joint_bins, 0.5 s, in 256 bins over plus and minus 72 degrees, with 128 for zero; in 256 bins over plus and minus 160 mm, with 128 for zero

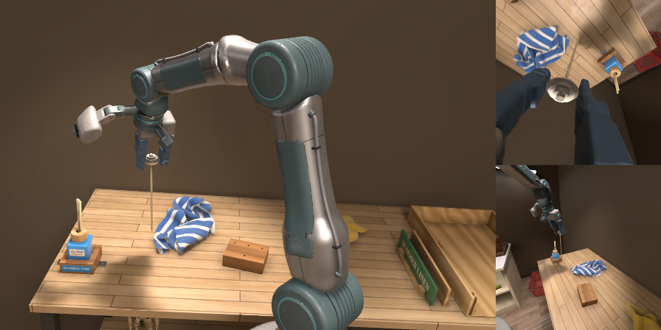R joints -45 12 100 -7 48 21, 455 385 336, 30 17 -94, -46 89 1, 41. Torso joints 261. Base. Camera -590 187 853, 90 -6 -44, -2 -100 8

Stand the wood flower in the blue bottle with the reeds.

112 147 100 123 138 140 109 128 128 128 128
